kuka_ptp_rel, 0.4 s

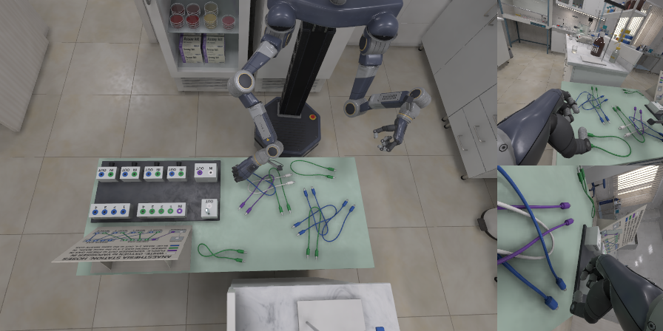R joints 24 84 -119 59 49 -80 64, 608 -340 790, -28 -56 -78, 90 -43 -1, 11, tips 17 28 106, 18 66 107, 6 43 74, -10 40 66, -21 39 60. L joints 9 36 27 110 39 -108 22, 504 235 996, 20 -74 -64, -97 -26 0, 17, tips 17 -24 106, 18 -69 107, 6 -43 74, -10 -40 66, -22 -39 59. Torso joints 507. Base. Camera 1026 -303 1963, -36 1 -93, -7 100 4

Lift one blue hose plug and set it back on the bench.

R: PTP_REL {A1 -0.68, A2 -0.73, A3 0.31, A4 -1.72, A5 0.42, A6 -0.25, A7 -0.30}
R: GRIP(11.9)
L: PTP_REL {A1 -0.01, A2 0.03, A3 -0.02, A4 -0.05, A5 -0.03, A6 0.02, A7 0.00}
